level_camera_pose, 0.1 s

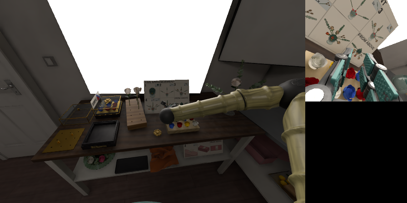R 160 455 611, 35 38 86, 82 -57 -8, 26. Base. Camera 1394, 0 55 83, 100 0 0
R540614403535538586582443492026 B500500500

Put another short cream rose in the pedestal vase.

R527614404528542587586449497026
